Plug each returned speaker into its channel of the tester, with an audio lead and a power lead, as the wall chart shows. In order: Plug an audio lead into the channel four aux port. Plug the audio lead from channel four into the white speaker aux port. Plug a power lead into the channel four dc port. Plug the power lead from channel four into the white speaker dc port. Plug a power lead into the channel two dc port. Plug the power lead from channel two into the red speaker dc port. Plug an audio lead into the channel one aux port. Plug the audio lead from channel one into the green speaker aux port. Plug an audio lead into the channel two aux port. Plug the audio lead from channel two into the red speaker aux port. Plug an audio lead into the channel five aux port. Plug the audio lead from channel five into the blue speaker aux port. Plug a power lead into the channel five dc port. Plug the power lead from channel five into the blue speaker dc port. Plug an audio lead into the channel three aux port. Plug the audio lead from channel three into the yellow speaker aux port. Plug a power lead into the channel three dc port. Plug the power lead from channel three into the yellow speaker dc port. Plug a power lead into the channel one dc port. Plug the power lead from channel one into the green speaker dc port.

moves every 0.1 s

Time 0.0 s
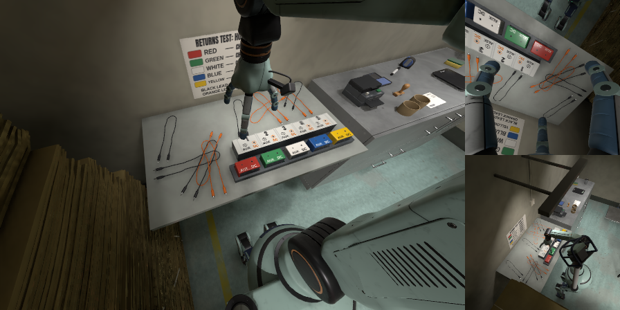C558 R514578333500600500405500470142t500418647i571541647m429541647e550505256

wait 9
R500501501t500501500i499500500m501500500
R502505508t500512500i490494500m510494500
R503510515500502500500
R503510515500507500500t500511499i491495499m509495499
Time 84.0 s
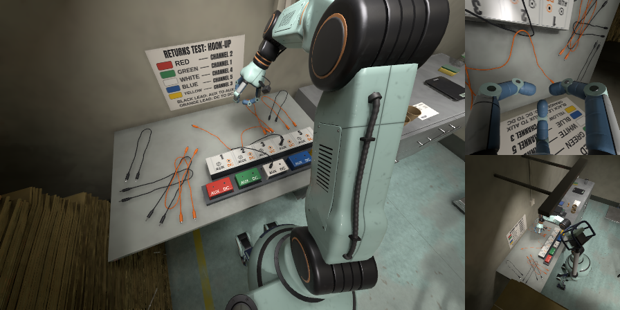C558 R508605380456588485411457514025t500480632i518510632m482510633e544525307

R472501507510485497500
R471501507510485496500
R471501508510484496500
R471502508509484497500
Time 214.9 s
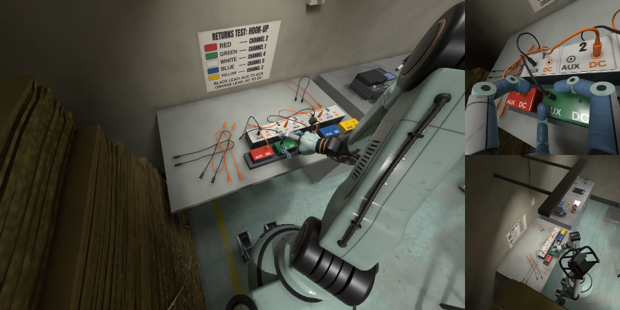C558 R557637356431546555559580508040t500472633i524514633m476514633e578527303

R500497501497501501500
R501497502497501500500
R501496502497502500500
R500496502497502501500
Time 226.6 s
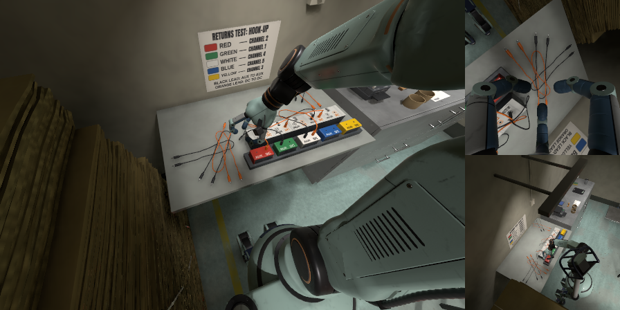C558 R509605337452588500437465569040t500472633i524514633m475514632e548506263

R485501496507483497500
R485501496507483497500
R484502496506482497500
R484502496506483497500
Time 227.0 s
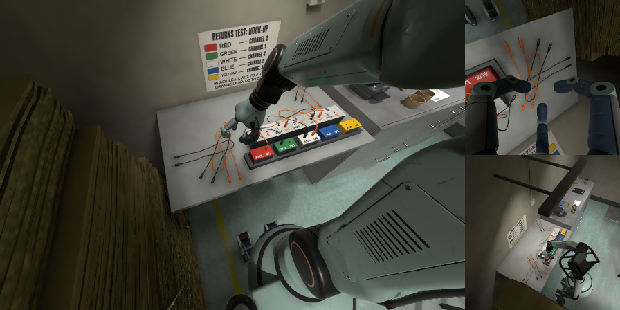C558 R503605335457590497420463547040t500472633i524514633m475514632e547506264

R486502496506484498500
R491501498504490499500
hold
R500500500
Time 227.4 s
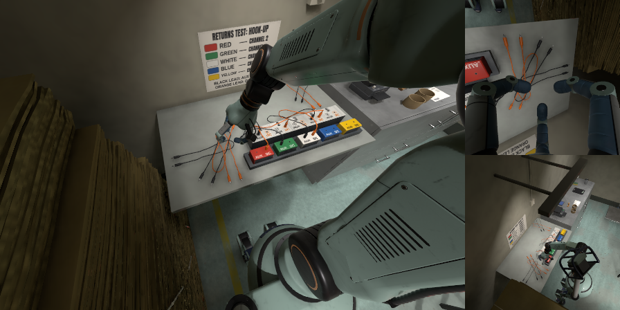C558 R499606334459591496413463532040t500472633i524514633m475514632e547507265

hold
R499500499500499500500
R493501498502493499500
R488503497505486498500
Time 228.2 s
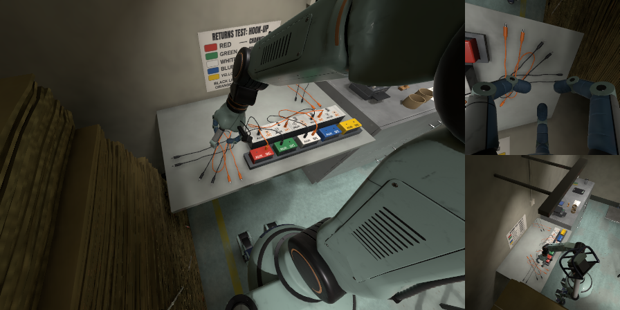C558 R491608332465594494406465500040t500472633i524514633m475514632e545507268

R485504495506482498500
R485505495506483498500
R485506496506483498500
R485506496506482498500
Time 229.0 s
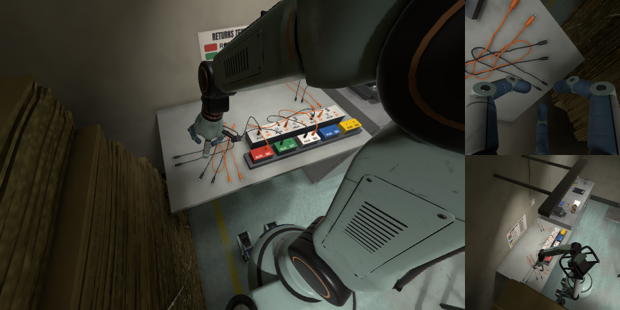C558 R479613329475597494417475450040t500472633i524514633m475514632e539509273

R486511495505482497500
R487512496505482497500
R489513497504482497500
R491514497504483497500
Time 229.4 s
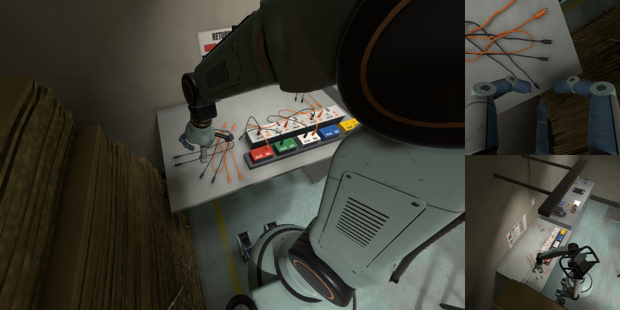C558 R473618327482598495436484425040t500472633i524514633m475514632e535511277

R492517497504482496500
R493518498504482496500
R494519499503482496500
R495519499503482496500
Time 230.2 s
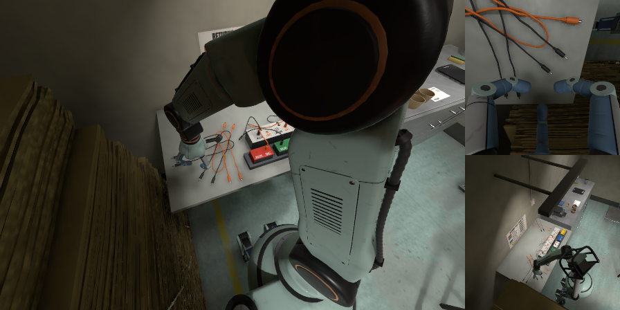C558 R469634325496600498483498401040t500472633i524514633m475514632e522517284

R497516499502485497500
R497515499502488497500
R498516499501492498500
R499517500
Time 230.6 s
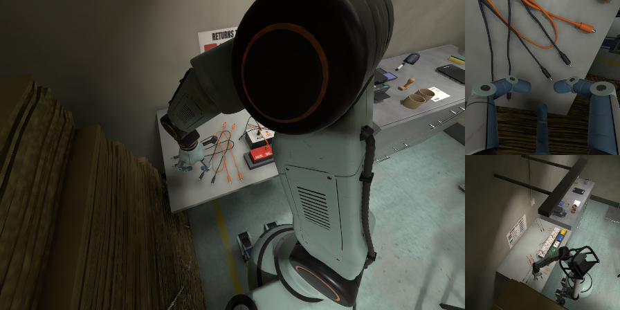C558 R467641325500600500501500400040t500472633i524514633m475514632e518520287

R500512500
hold
hold
hold
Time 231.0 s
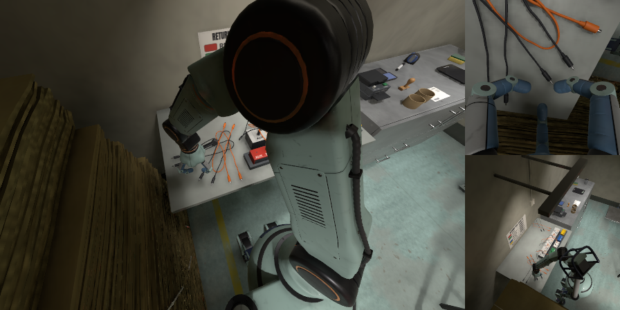C558 R467644325500600500502500400040t500472633i524514633m475514632e516521288

R501507503t500505500i495498500m504498500
R503515505
R504521506i495497500m504498500
R505523506t500503500i496497500m504498500
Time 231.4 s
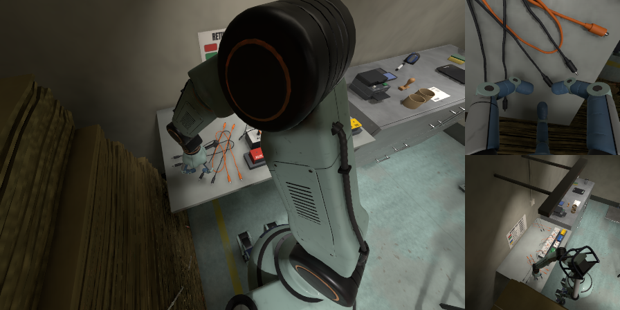C558 R468648327500600500502500400033t500476633i521512633m478512632e514524291

R504522506t500503500m504498500
R503521505t500503500
R502518504t500501499i496498498m503498499
R501515502t500507496i489494493m510494494
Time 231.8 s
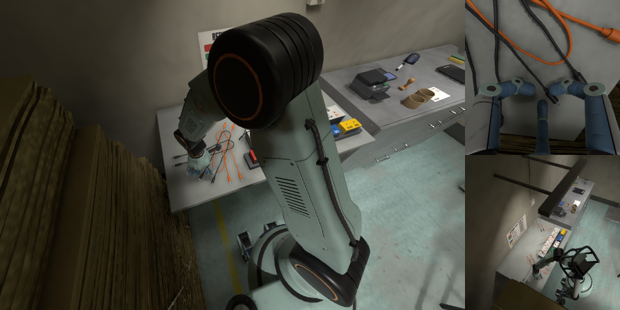C558 R470659329500600500501500400024t500479632i517510633m483510632e511528295

R501512500t500502499i496498498m504498498
R500508500t500500501i503502501m498501501
R500504500i507504504m495503504
Ri505503503
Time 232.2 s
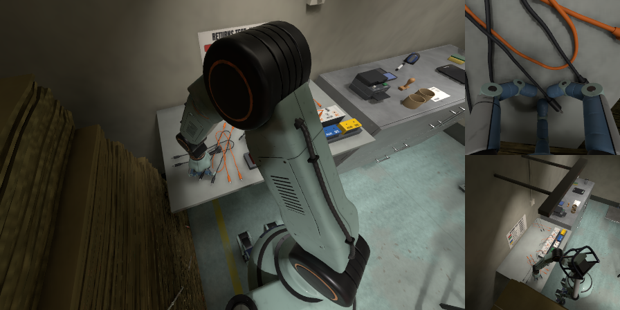C558 R470662329500600500501500400019t500482631i515509631m485508631e509530297

R500502500500501500500t500498502m497502502
R500502500t500498502i502501502
R500502500500500500500t500497502i503502502m497502502
Rm497502502
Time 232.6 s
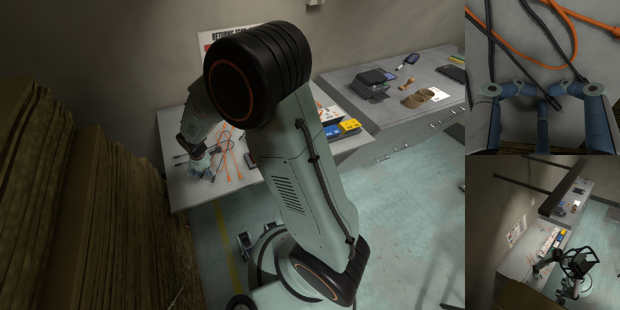C558 R470662329500600500501500400021t500481632i516509632m484509632e509530297

Rt500504501i498499501m502499501
Ri497498501m503498501
R501502499
Rt500504501i496498501m504498501
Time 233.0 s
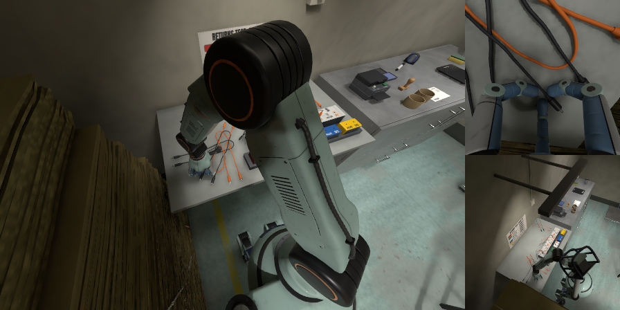C558 R470662329500600500501500400015t500485632i514508632m486508632e510530297

Ri496498501m504498501
Rt500504500m504498500
R500503500t500504500i500500501m504498500
Rt500504500i501500500m504498500
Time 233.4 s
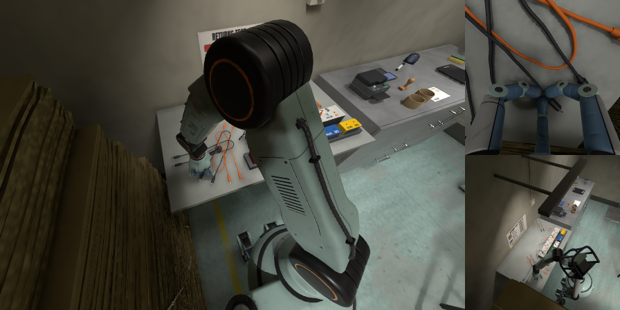C558 R470662329500600500501500400008t500488633i511507632m490506632e510530297

Rt500504500m502499500
Rt500504500m499501500
Rt500504500
Rt500504500
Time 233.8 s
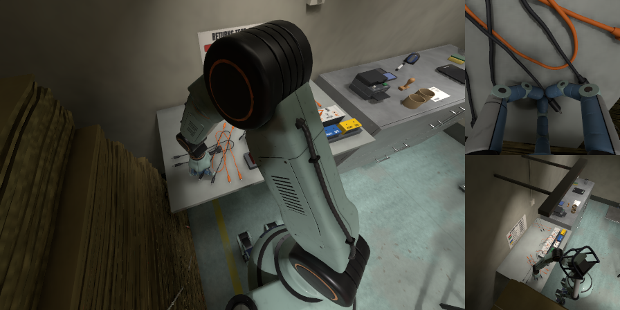C558 R470662329500600500501500400005t500493632i512507632m491505632e509530297

Rt500504501
Rt500504501
Rt500505501
Rt500503498i496497498m504497498
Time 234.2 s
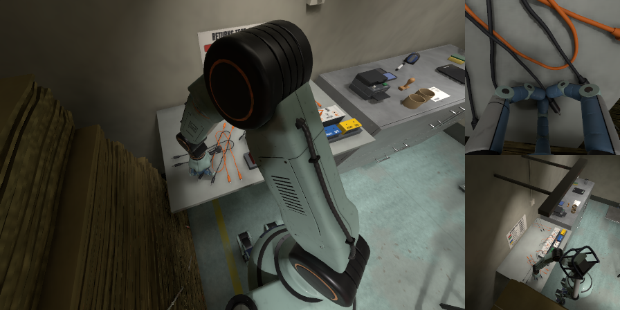C558 R470662330500600500501500400004t500497633i512508632m490507632e510530297

Rt500508493i488492491m513492491
Rt500513488i481487484m519488483
Rt500515487i480487482m519488482
hold
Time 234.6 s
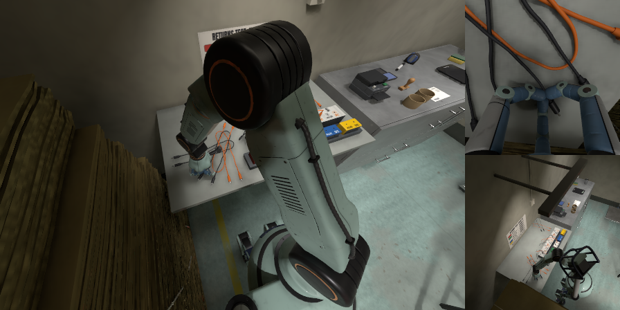C558 R470662329500600500501500400000t500498631i509507631m493505631e509530297

Rt500514488
Ri482488484
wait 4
R500501499
R500498499
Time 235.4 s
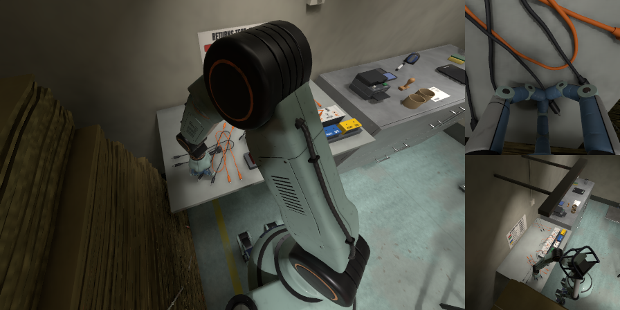C558 R470662329500600500501500400000t500498631i509507631m493505631e509530297

R500495499
R500491500t500513490i484489486m516490486
R500488500t500509494i488492491m512493491
R500485500t500506496i492494494m508495494
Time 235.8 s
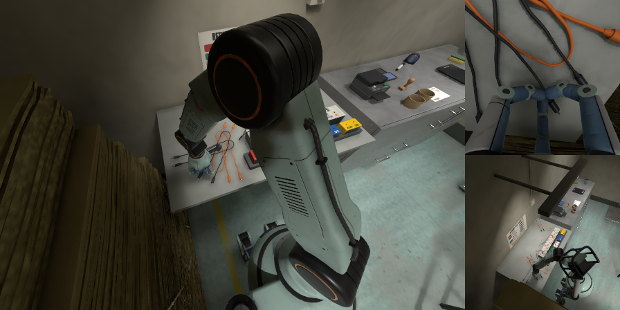C558 R470658329500600500501500400000t500497632i510507631m492505631e511528295

R500484500
R500484500t500507495
R500486500
R500491500
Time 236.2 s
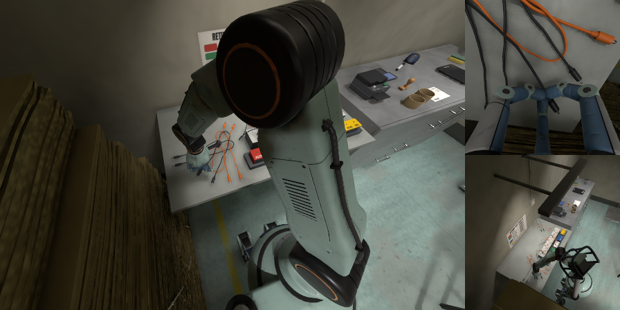C558 R470652329500600500501500400000t500497632i510507632m492505631e514525293

Ri491493493m509495493
hold
hold
R500494507t500508494i489493492m510494492
R501487515t500509493i488492491m512493491
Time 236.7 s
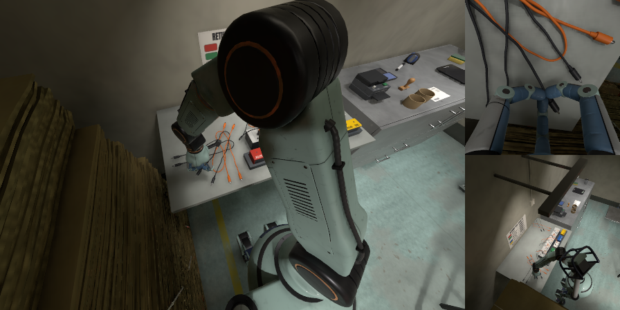C558 R470650330500600500501500400000t500497632i510507632m492505631e515524292

R501481522
R501477527501501500500
R501472531505504502500
R501469535508507505500
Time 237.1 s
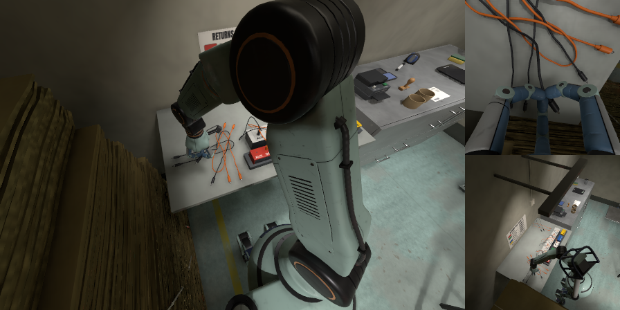C558 R471640342499600503498503400000t500497632i510507632m492505632e518523292

R501467536510508506500
R501466537511509506500t500510493
R501465537511509506500
R501465537511508506500
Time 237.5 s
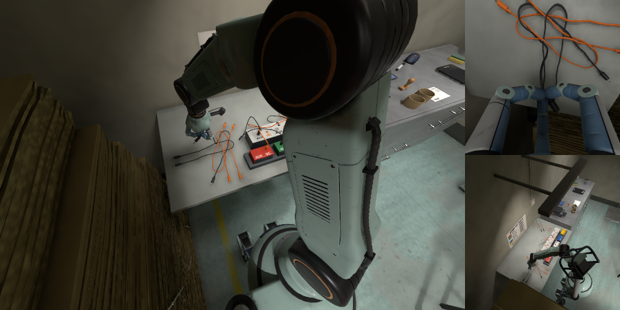C558 R471628356492598516486515402000t500497632i510507632m492505632e524519290

R501464536511508506500
R501463535511508507500i488491490
R501462535511508507500
R501461533511507506500
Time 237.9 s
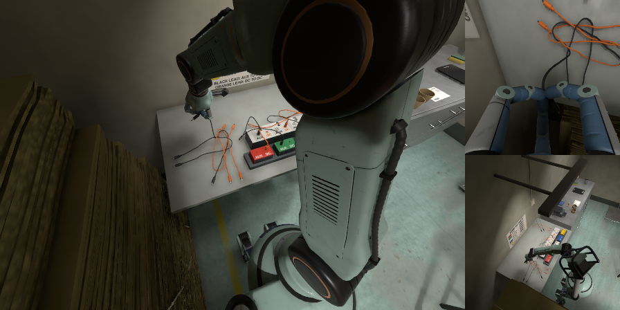C558 R471610374485592535471530409000t500498632i510507632m492505632e528517288

R501460532511507506500
R501459530511507507500
R501458527511506507500
R501456526511506507500t500510492i487491490
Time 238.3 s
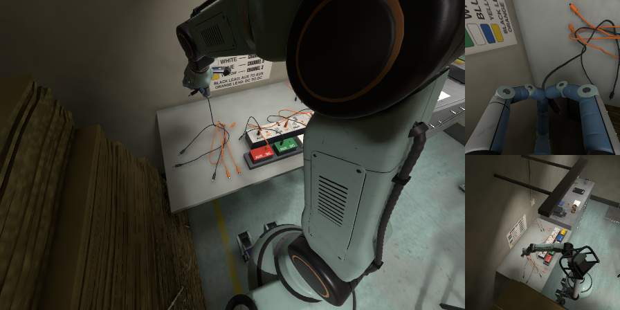C558 R472594386481585549461539417000t500498633i510507632m493505632e531516287

R501455524510506508500t500512490i485490487m515491487
R501454522510505508500t500514488i482488484m517490484
R500453520511505508500t500516486i480487481m519488481
R500453518511505507500t500517484i478486478m521487479
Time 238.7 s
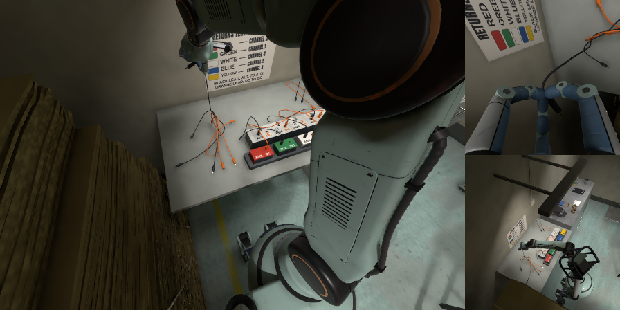C558 R472574396477574563449546427000t500498632i510507632m493505632e533514285

R501452516510504507500t500519482i476485475m523486475
R501450514510504508500t500520481i476484474m524486474
R501450512511504509500
R500449510511503509500m524485474
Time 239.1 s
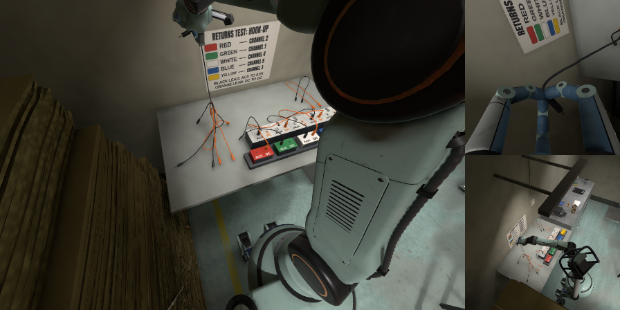C558 R472550404473559576438550439000t500498632i509507632m493505631e534513283

R500450508510503508500
R500449507510503508500i476484474
R500450505510503508500
R500449503510502509500
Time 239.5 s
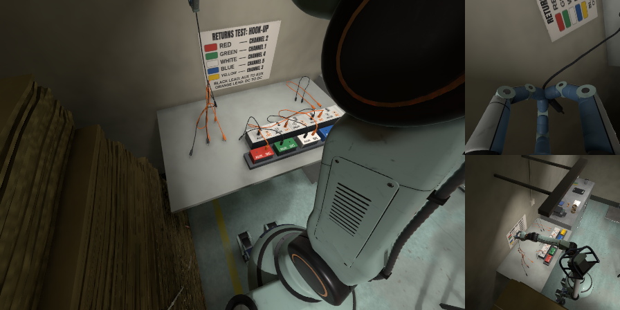C558 R472528407470544585430550449000t500498632i509507632m493505632e535512281

R500449502510502509500
R501449502510502509500
R500449502510501509500
R500450501510501509500
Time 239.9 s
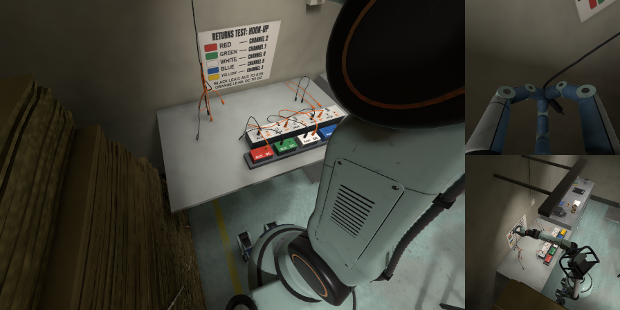C558 R472505408468528591422547458000t500498633i509507632m493505632e536512280

R500449500510501510500
R500449500510501510500
R500451500510501510500
R501453500510500509500
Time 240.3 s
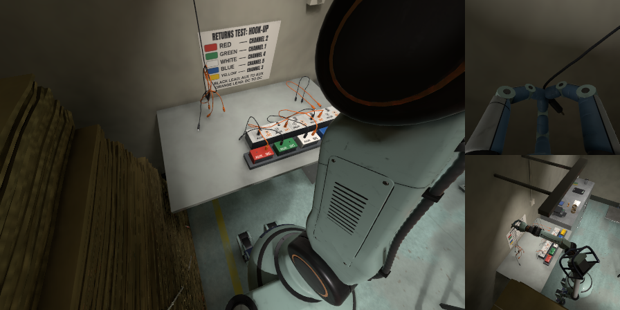C558 R472486408466512593416541465000t500498633i509507632m493505632e534513282

R501458500510500508500
R500465500508500507500
R500472500507500506500
R500478501506500505500
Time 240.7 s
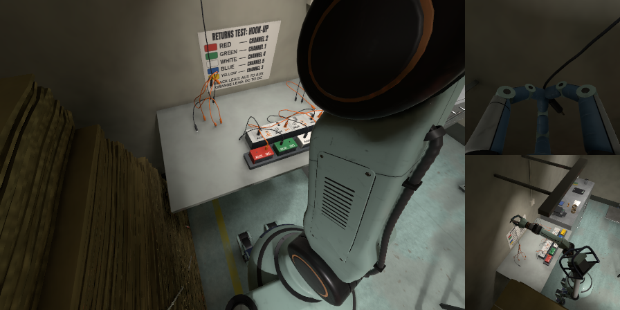C558 R472467408466495594411535470000t500498633i509507632m493505632e532515286

R500488501
R500496500
hold
R500500500
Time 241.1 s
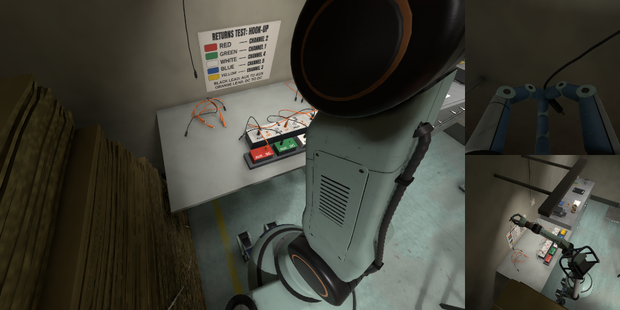C558 R472464408466492594411534471000t500498633i509507632m493505632e531515287

hold
hold
hold
hold
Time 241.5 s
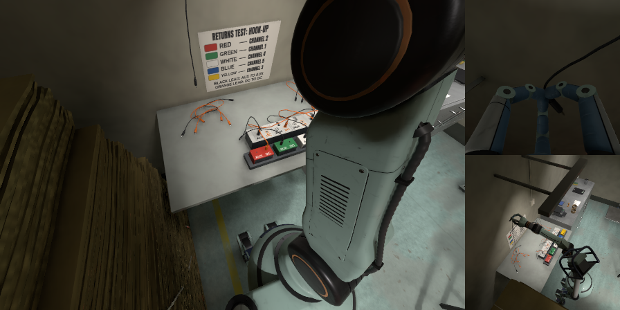C558 R472464408466491594411534471000t500498633i509507632m493505632e531515287

hold
hold
hold
hold
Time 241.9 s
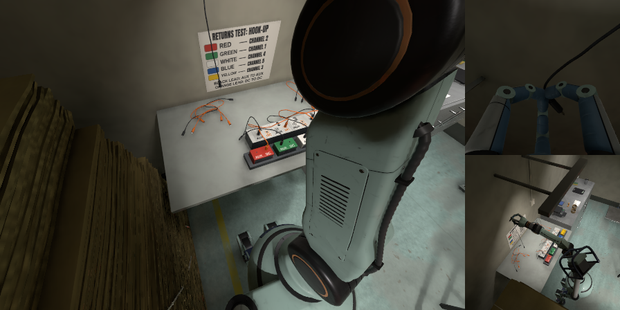C558 R472464408466492594411534471000t500498633i509507632m493505632e531515287

hold
hold
hold
hold
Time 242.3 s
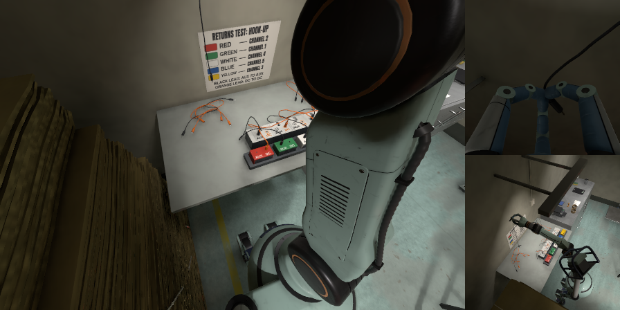C558 R472464408466492594411534471000t500498633i509507632m493505632e531515287

hold
hold
hold
hold
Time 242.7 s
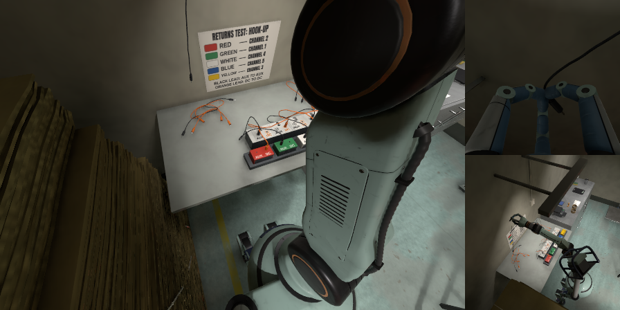C558 R472464408466492594411534471000t500498633i509507632m493505632e531515287

hold
hold
hold
hold
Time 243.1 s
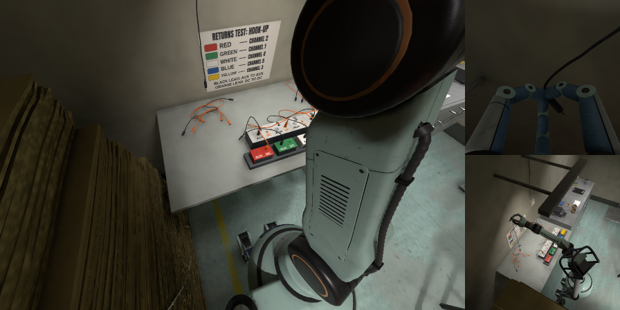C558 R472464408466492594411534471000t500498633i509507632m493505632e531515287

hold
hold
hold
hold
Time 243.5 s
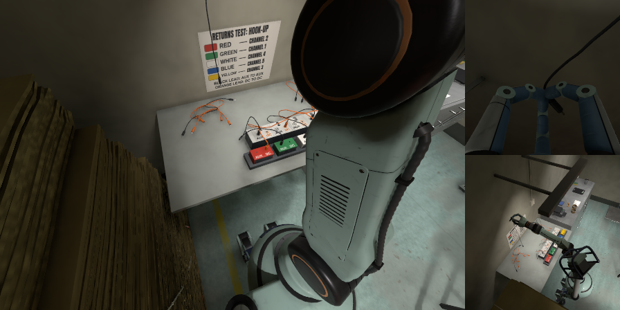C558 R472464408466492594411534471000t500498633i509507632m493505632e531515287

hold
hold
hold
hold
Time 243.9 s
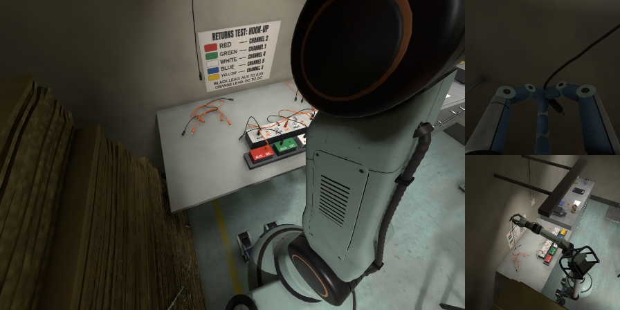C558 R472464408466492594411534471000t500498633i509507632m493505632e531515287

hold
hold
hold
hold
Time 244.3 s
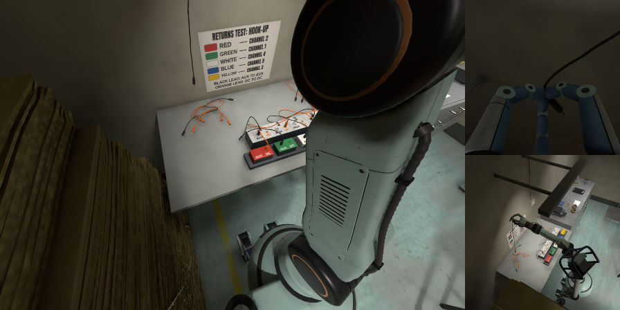C558 R472464408466492594411534471000t500498633i509507632m493505632e531515287

hold
hold
hold
hold
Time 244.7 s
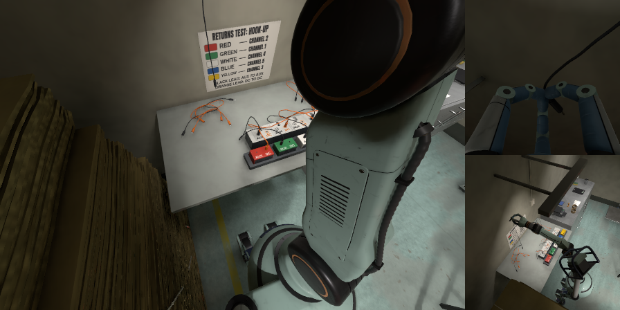C558 R472464408466492594411534471000t500498633i509507632m493505632e531515287

hold
hold
hold
hold
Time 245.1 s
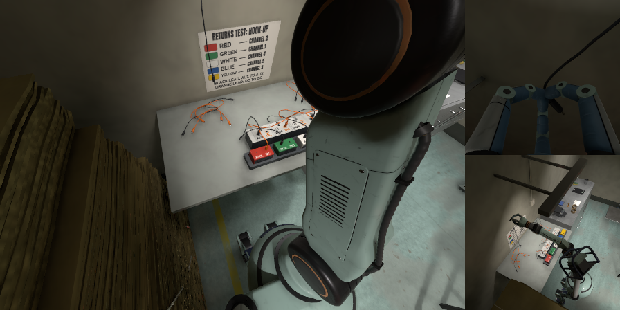C558 R472464408466492594411534471000t500498633i509507632m493505632e531515287

hold
hold
hold
hold
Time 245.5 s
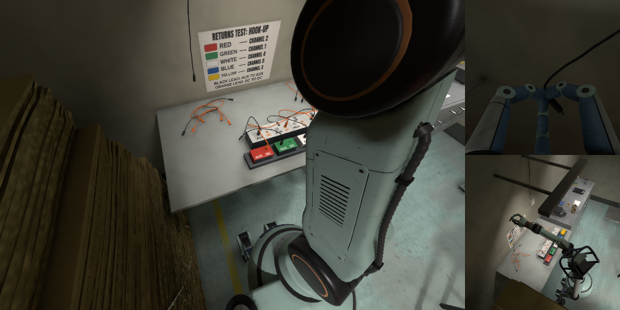C558 R472464408466492594411534471000t500498633i509507632m493505632e531515287

hold
hold
hold
hold
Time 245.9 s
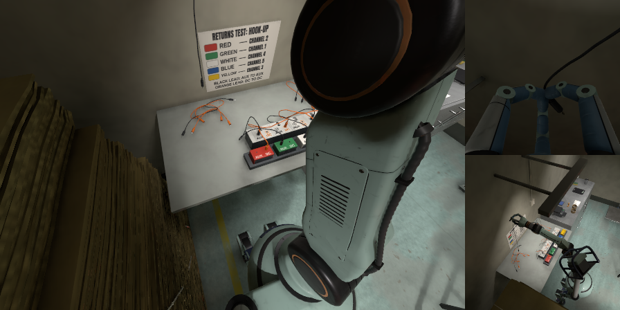C558 R472464408466492594411534471000t500498633i509507632m493505632e531515287

hold
hold
hold
hold
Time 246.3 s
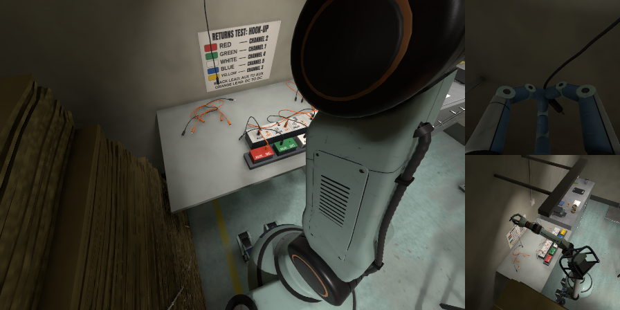C558 R472464408466492594411534471000t500498633i509507632m493505632e531515287

hold
hold
hold
hold
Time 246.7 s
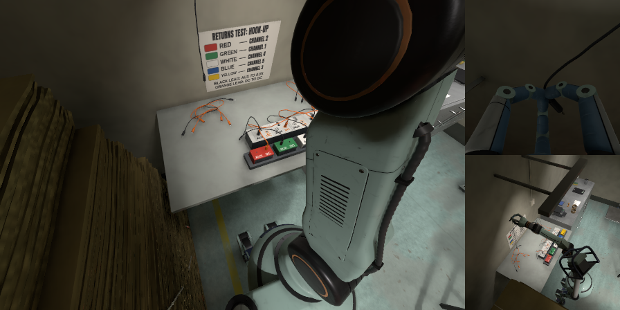C558 R472464408466492594411534471000t500498633i509507632m493505632e531515287

hold
hold
hold
hold
